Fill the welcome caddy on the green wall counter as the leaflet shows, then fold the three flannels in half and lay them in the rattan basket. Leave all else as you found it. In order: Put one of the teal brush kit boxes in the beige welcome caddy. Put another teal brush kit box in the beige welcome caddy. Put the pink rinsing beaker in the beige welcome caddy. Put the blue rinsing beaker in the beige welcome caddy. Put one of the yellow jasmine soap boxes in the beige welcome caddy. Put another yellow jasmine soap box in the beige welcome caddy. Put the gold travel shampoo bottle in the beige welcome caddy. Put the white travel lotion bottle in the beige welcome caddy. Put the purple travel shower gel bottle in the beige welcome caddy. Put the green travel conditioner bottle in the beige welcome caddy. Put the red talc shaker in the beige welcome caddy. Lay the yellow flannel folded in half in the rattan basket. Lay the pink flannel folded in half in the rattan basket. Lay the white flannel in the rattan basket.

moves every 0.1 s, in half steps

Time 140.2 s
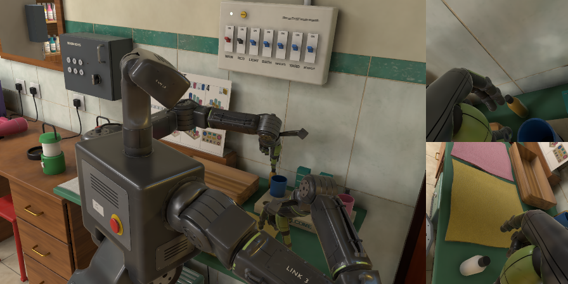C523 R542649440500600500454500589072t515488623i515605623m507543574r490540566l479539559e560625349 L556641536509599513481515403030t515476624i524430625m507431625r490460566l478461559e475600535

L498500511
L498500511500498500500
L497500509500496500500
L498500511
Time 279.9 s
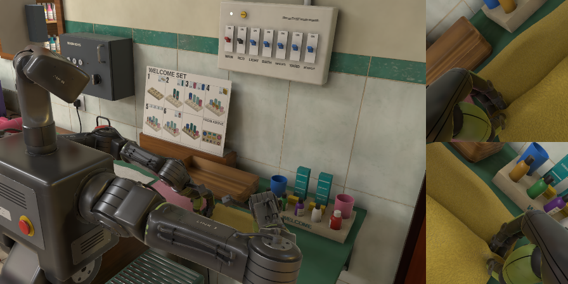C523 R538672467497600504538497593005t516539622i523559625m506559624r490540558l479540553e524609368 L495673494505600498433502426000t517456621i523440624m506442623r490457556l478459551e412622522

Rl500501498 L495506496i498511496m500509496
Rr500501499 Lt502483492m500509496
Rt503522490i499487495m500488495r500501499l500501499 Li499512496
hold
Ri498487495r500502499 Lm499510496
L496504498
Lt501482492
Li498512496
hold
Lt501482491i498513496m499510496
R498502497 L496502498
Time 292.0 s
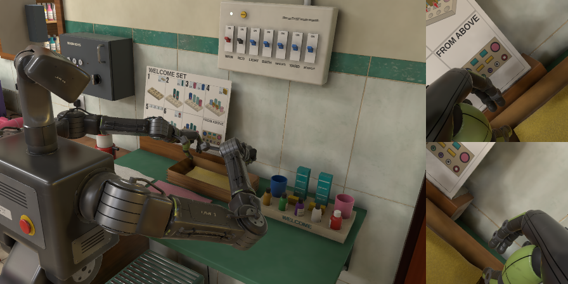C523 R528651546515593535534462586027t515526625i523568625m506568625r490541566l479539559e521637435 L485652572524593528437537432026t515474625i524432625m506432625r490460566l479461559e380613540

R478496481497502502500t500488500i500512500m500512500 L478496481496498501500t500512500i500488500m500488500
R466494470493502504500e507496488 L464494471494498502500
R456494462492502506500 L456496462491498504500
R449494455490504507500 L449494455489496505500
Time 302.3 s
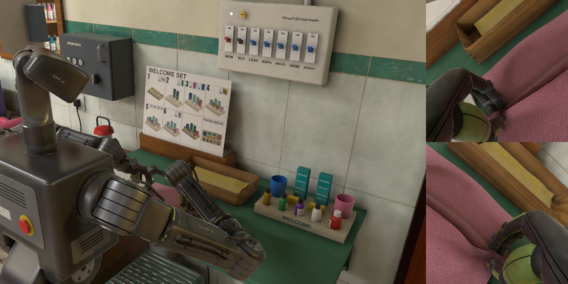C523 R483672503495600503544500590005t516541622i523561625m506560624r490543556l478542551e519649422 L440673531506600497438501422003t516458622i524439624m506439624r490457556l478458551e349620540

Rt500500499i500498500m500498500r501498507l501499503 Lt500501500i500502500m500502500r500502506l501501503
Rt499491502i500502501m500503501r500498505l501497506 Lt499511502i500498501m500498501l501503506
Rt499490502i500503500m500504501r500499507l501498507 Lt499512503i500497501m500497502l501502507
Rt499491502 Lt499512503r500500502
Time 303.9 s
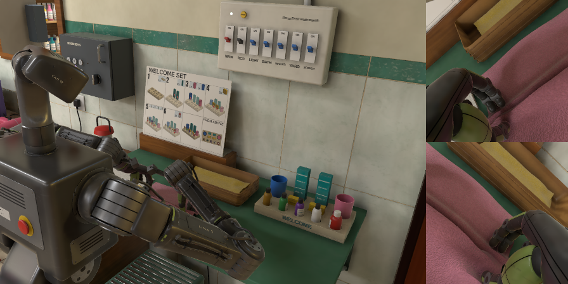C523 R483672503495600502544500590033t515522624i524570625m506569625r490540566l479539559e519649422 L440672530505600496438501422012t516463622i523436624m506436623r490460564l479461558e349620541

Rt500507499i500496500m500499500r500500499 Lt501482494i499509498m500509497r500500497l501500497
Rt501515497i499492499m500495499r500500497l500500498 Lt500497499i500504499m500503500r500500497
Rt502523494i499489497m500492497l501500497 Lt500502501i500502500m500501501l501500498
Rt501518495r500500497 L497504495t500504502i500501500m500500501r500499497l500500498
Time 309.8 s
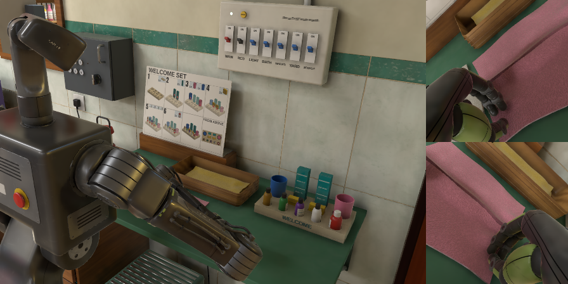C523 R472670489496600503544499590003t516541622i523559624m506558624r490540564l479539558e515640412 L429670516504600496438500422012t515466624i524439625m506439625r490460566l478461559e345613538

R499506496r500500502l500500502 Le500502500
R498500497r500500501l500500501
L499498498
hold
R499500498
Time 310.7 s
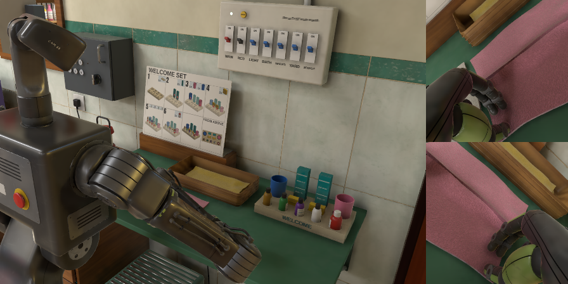C523 R472672489496600503544499590016t515532625i524562625m506562625r490540566l478539560e515641411 L429672516504600496438500421016t515469625i524438626m506438625r490460566l478461559e345614537

R497506499
R497502499 L498504497t500499499
R497502495 L497502495
R494502492m500501500 L494502492t501499499
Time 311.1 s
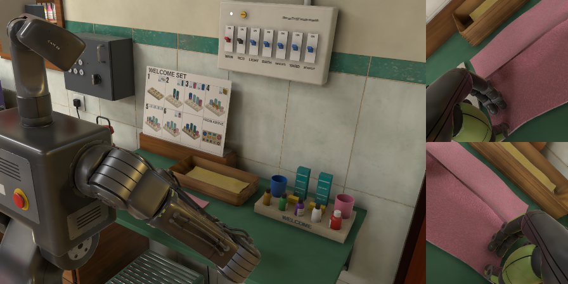C523 R472672489496600503544499590016t515531624i523562625m506562625r490540566l478539560e515641411 L429672516504600497438500421016t515469624i524438626m506437625r490460566l478461559e345614537

R491502487 L491502487i500499499
R488502482t500499500 L488502479t501500500
R485502477t500498500m500499500 L486502476
R483502475t500497500 L485502474t500499500i499502500m500504499
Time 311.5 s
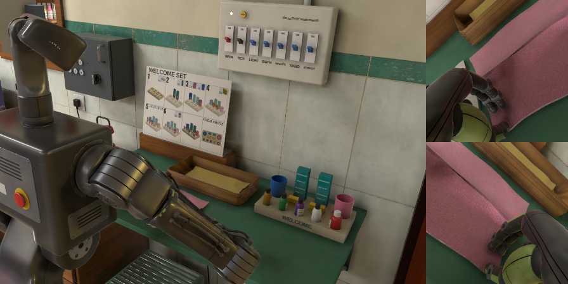C523 R470672487496600503544499590016t515533624i524563626m506564625r490540566l478539560e514642410 L428672514505600497438500421017t515468624i524437625m506434626r490460566l478461559e345615537

R483502475 L482502473t500494498i499505499m500506497r500499498l501500498
R483502475i500499500m500498500 L483502475t501488496i499507498m500509496r500500497
R485502477 L485502477i499506498l501499497
R486502476t500504499i500496499m500497499l501500499 L487500480500500500500t501494498r500500497
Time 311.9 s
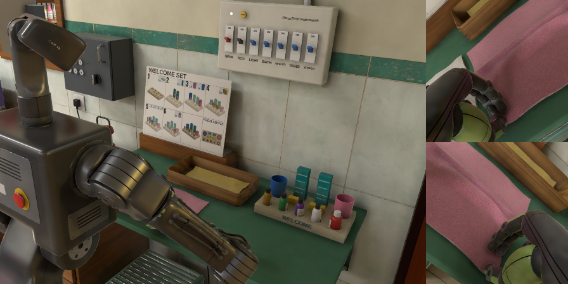C523 R467672482496600504544498590018t515531624i524563626m506565626r490540566l478539560e513643408 L425672509504600497438500421003t516459621i523442624m506441623r490460564l479461557e344617536

R487504477t501509498i499494498m500494498r500500497l501500497 L490500481t500498500i500502500m500502500r500500497l501500498
R490502481t501510497i499494498m500493497 L491502482t500499500r500500497l500500498
R490502485t501507498r500500497l501500497 L491502487t499501501r500500497l500500498
R493502490t500502500m500497499r500500497l501500498 L492502488t499502501i500501500m500501500l500500498
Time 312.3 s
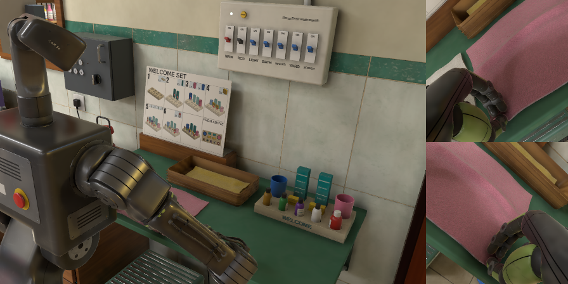C523 R465672479496600503544499590003t516541621i523557624m506559623r490540563l479539556e512644407 L423672506505600497438501421003t517459621i523441624m506440624r491460560l479460554e344619535

Rt500498501i500501500m500500501l500500498 Lt499504501r499499498l500499498
Rt499496502i500501501m500501501r500500497l500500498 Lt499504501i500500501m500501500l500499499
Rt499496502r500501498l500501498 Lt499504501m500501500r499499500l500499501
Rt499496502l500501499 Lr500499502l500500502
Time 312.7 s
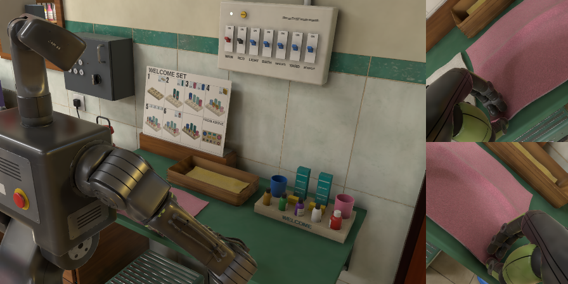C523 R465672478496600503544499590005t516539623i523558624m506560624r491540559l479539554e512644406 L422672505505600497438501421008t516464623i523441625m507440624r490459559l478459553e344619535

Rm500500501r499501501l500501501 Lt499505501i500496500m500497501r500501505l500501504
Rt499497501l500500501 L498502497t500506501i500493500m500495501r500501504
R500496500t499495501i501502501m500501501r500500502l500500502 L500498500i501493500m499495501
R502492503t499492501i501506501m500504501r500499503l500499504 L503494505t500507500i501490500m499491501r500500502l500500502
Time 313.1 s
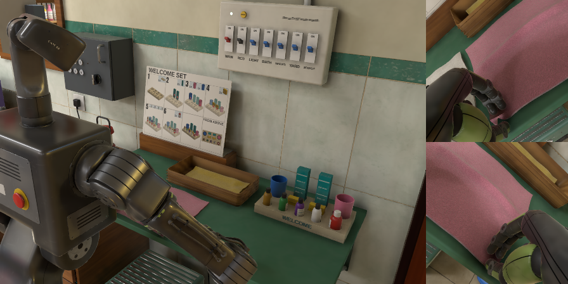C523 R465672478496600503544499590007t515537624i523558625m506560625r490541561l478540555e512644407 L422672505505600496438500422018t515469624i523436625m506437624r490460563l478460557e344619535

R507486510t500485501i501513501m500511501r500498503 L508488512t500508500i500487500m500487501r500500502
R510482515i500511500m500511500r500499503l501499503 L510480515i500492500m500489501r500500502
R515480519t500492500m500507500r500500502 L514478522i500499500m500497500l501500501
R520480527l500500501 L519480528m500503500r500500501
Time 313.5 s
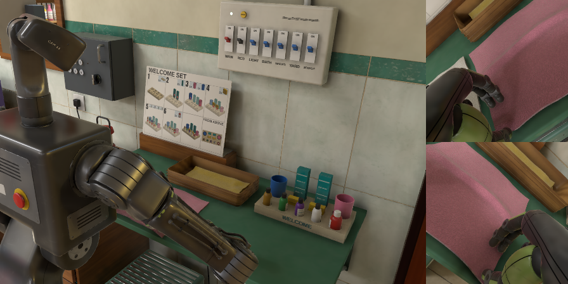C523 R467669482496600503544499590033t515523624i524571625m506571625r490539564l479539559e513643409 L425669509504600496438500421037t515477624i524426625m506425626r490460565l478460559e345616536

R529482536r500501501l500500501 L527484537i500503500
R533486543r500501501 L533488546l500501501e508478509
R537488545r500501501 L535490549e510480508
R537490545 L534490547502500499500e512484507
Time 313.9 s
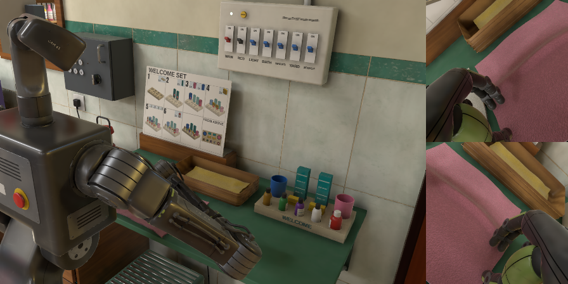C523 R474666491496600502544500590034t515522624i524571625m506571625r490540566l479539560e516640413 L431666518504600496438500422034t515477624i524429625m506428626r490460566l478461560e346612538

R533494538 L530496542e511490505
R527500533 L526502536e509494503
R517510522 L517508525
R510516515 L508514516
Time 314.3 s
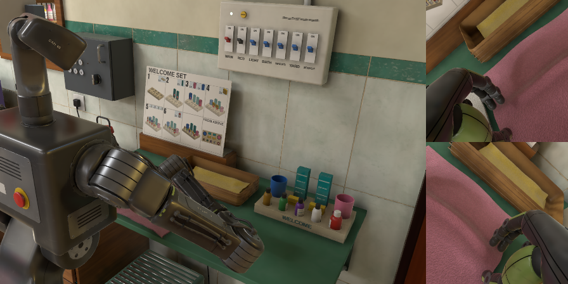C523 R480666499496600502544500590034t515522624i524571625m506571625r490540566l479539560e517638416 L437667527504600497438500422034t515477624i524429625m506428626r490460566l478461560e348611539

R504514507 L506516508
R502508503 L503510505
R501504502 L501504502
hold
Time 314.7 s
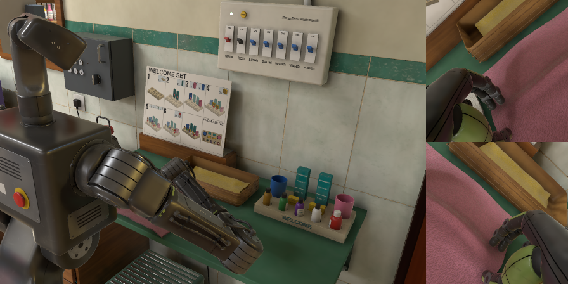C523 R481669500496600503544499590034t515522624i524571625m506571625r490540566l479539560e516639415 L438670528505600497438500422034t515477624i524429625m506428626r490460566l478461560e349612539

hold
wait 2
R499500498
R498506497 L498504494
R497512495 L497510492
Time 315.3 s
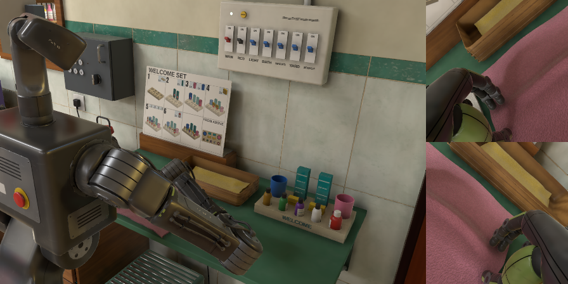C523 R481670500496600503544499590034t515522624i524571625m506571625r490540566l479539560e516639415 L438671528505600497438500422034t515477624i524429625m506428626r490460566l478461560e349612538

R498514497 L498512494
R499512498 L499512498
R499510498 L499510498
hold
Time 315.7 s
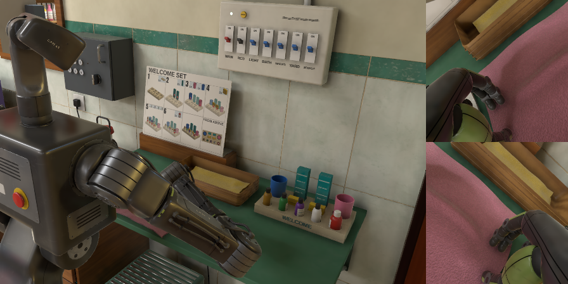C523 R481672500496600503544499590034t515522624i524571625m506571625r490540566l479539560e515640414 L438672527505600497438501422034t515478624i524429625m506428625r490460566l478461560e349614538

R499506498 L499506498t500500501m501500500
hold
Ri500501500 Lt500495500i500502500m500502500r500500499l501499499
Rm500501501 Lt501491498i499504499m500505499r500500497l501500497
Rt501501500 Lt501493499i500503500m500504500l501500497
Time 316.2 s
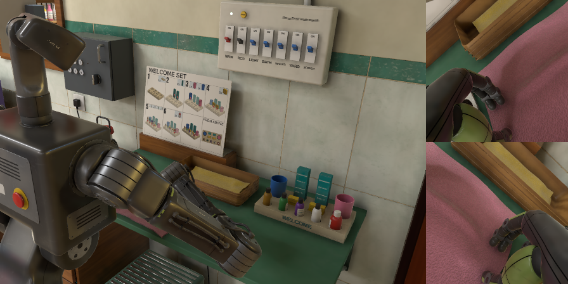C523 R481672500496600503544499590035t515522624i523571625m506571625r490540566l479539560e515640414 L438672527505600497438501422032t515477624i524431625m506429625r490460565l479461559e349614538

Lt501495499r500500497
Rm500502501 Lt501497500m500502500r500500497l500499498
Rm500501500 Lt501496499r500499498
Rt501509498i500496499m500496499r500500499l500500499 L499504498t501494499i500501500m500503499r500499498l500499498
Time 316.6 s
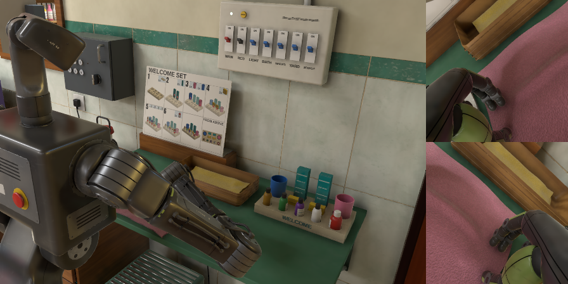C523 R481672500496600503544499590034t515522624i523571625m506571625r490540566l479539560e515640414 L438672527505600497438501422030t515476624i524432625m506430625r490460561l479460555e349614538

R499504498t502518496i499492499m500492498r500500497l501500497 L499504498498500501500t501492498i500502499m500504499
Rt503527492i499488497m499488496 Lt501485497i499506499m500508498r500499499
Rt502524492i499488497m499487496r500500497l501501497 Lt502478494i499510498m499511497r500499498l500499498
R499504496t501513496i499491498r500500497l501500497 Lt502480494i499509498m499511497r500499498
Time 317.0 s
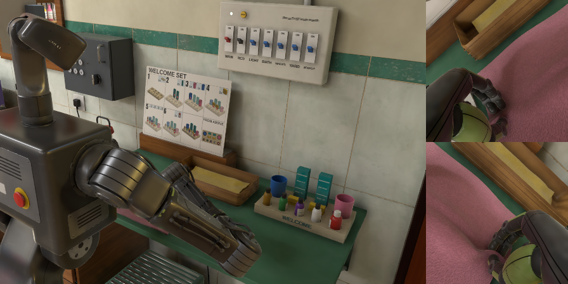C523 R481672500496600503544499590003t517544619i523561623m506561622r490540562l479540556e515640414 L439673528505600496438500422006t516459620i523439624m506438623r490459559l478459553e349614538

Rt500502500i500495499m500496500l500500498 L495504496t501491497r500499497l500499498
Rt499498501i500498500m500499501r500500497l500500498 Lt500501501i500502500m500502500l500499498
R498504497t499495502i500499500m500499501l500500498 L496504498t500504502i500501500m500501501r500499498
Rt499494503i500500501m500500501r500501497l500501498 Lt499506502m501500501
Rt499493503 L498506497t499506502i500500501
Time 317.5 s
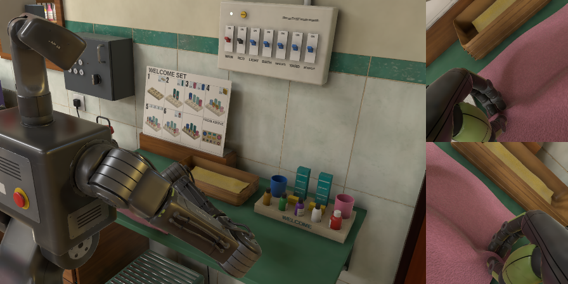C523 R481672500496600503544499590006t516540621i523561624m506560623r490540559l479540553e515640414 L438673528505600497438500422005t516460621i523439624m506440623r490457556l478458551e349614538

R498506497i500501501m501501502r499502499 Lt499506502m500499501r500500501l501501501
Rt499495502r499501501l500501501 Lt499505502i500499501
Rt499494502i501502501m500502502r500500502l500500501 Lt499506502i500498501m500498502r500501502l500500502
R498506497t499492502i501504501m500504502l501498503 Lt499507502i501496501m500496502r500502506l500501503
Rt499490502i501505501m500506502r500499505l501498505 L496506498t500508502i501495501m500495502r500501504l501502506
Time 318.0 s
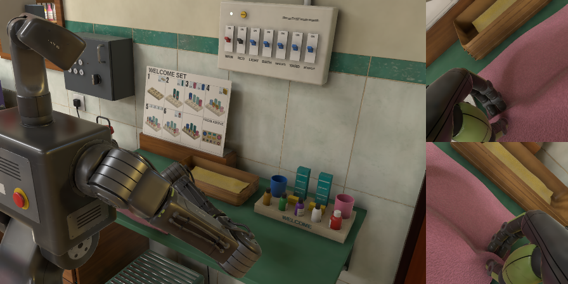C523 R481672500496600504544498590008t516537622i523561624m506560624r490541559l479540554e515640414 L438673528505600497438501422009t515464623i523439625m506440624r490459559l478459553e349614538

R498506497t499490502l500499505 Lt500509502m500494502l501502505
R498504497t499490502i501505501m501507502r500500504 Lt499510502i501495501m501494502r500500502l500501504
Ri501504501m501505502r500500502 Lt499508502i501497501m501496502
Rt499492502r500500502 L499504498t499508502i501497501m501495502r500500502
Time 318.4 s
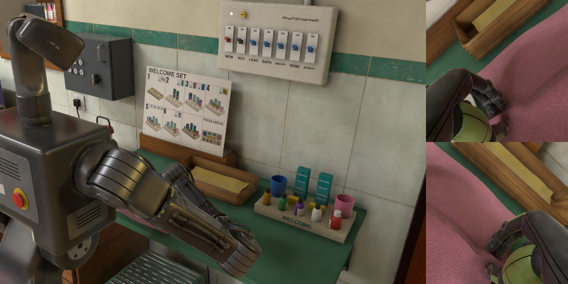C523 R481672500496600503544499590015t516533623i524563625m506562624r490541564l478539559e515640414 L438672527505600497438500422013t516466623i523438625m506438624r490459563l479461559e349614538

Rt499494502i500502501 Lt499506502m500496502r500501503
Rt500506499i499497500m500498500r500499500 Lt500495499i500502500m500502500r500500501
Rt501518494i499492497m499493497r500500497l501501498 Lt501485495i499507498m499506498r499500498l501500497
Rt502524490i498488496m499489496 Lt502481493i499509497m499509497
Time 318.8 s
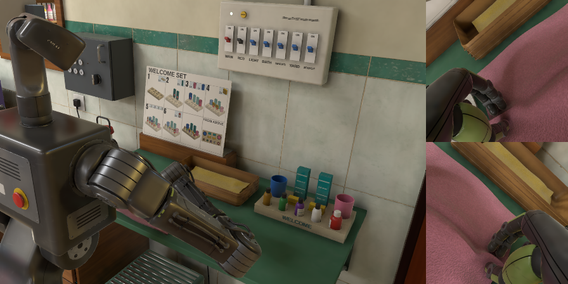C523 R481672500496600503544499590009t516537623i523561624m506561624r490540564l478539559e515640414 L438672527505600496438500422009t515463623i524439625m506439624r490459564l479461559e349614538

Rt502521491r500500497l501501497 Lt502482493i498510497m499509497r500500497
Ri499491497m500491497r500500497 Lt502483493i498510497m500509496r500500497l501499498
Rt502518492i499491497l500500498 L495504496m500509496l501499498
Ri499490497m500490497r500500497l500500498 Lt503482492i499511496m500510496r500500497l500500498
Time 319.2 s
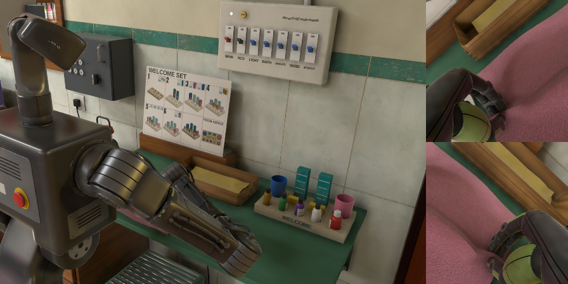C523 R481672500496600503544499590002t516541621i523558624m506558623r490540561l479540555e515640414 L439673527505600497438500422001t515458621i523441625m506442623r490460561l479460555e349614538

R498504497t502519492m499490496l500500498 L496506498t503482492i499512496m499511496l500500498
R498506497i498489497r500501497l500501498 Lr500499497l500500498
Rt502520491i498489496m499489495l500501498 Lt503481491l500499498
Rt502521491l500501498 Li498512495m500511495l500499498
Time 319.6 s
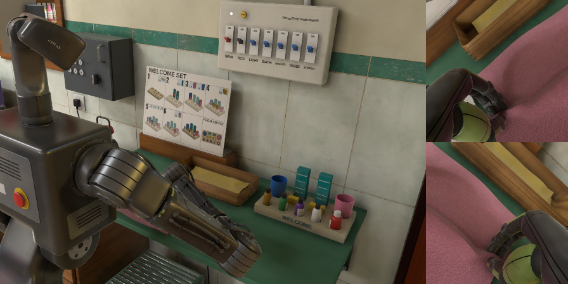C523 R481672500496600504544499590002t516541622i523558624m506558623r490541557l478541552e515640414 L439672528505600497438501422001t515458622i524442625m506442624r490459557l479460552e349614538

Rr500501499 Lr500499499
Rl500501499 Lr500499499l500499499
Ri498488496r499501499
R498504497r499501499 Lr499499499
R498500497m499488495 L495500496
R498492497t502521490 L495492496t502480491
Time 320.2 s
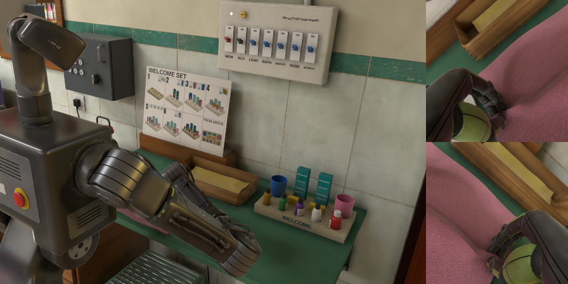C523 R481672500496600503544499590002t516541622i523558625m506557624r490543556l478542551e515640414 L438672527505600496438500422001t516458622i524442625m507442624r490457556l478458551e349614538

R498480497 L498480497
R499468498t502522490i499488495 L499468498
R499460498 L499458498i497513496m499512495
R501456497m500488495 L499456498
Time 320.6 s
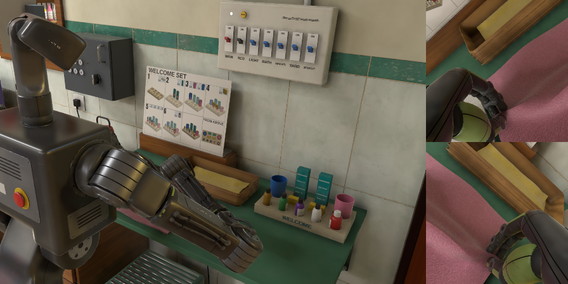C523 R481665500496600503544499590001t517541623i524557625m506557624r490543556l478542551e516638416 L438665527504600496438500422001t516458622i523442625m507443624r490457556l478458551e349611539

R499456498 L499456498
R500456500t502523489i497488495 L500456500t502479490m498512494
R500456500 L500456500t503478490i499513494
R499456498m498488494 L501456497e503472508
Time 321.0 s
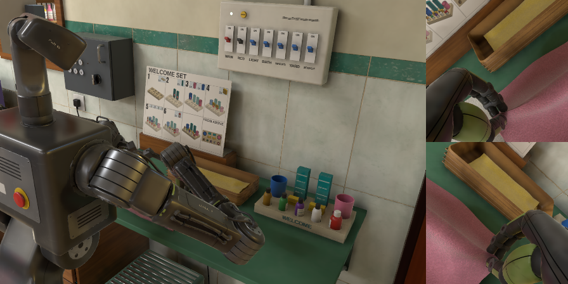C523 R481656500496600503544499590001t517541623i523557625m507556625r490543556l478542551e517636420 L438656527504600496438500422000t516458622i524443625m506443625r490457556l478458551e349607540

R502456499i498487495 L502456499i498513495
R506458501 L504458499
R513462506502500499500 L511462502
R521466510 L521466506502500499500m499513494
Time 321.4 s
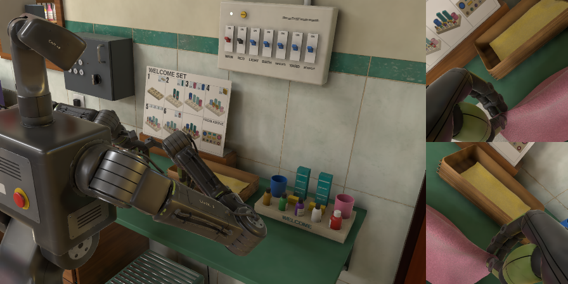C523 R483647501496600504545498590000t517541623i523557625m505555624r490543556l478542551e519632424 L440648528504600496438500422000t516458622i523443625m506443625r490457556l478458551e351602541

R533470514503500498500 L529470512503500498500
R541474518 L536474515505500497500
R547482520504500499500 L543482517
R549488520506500498500e515482483 L547488520503500498500
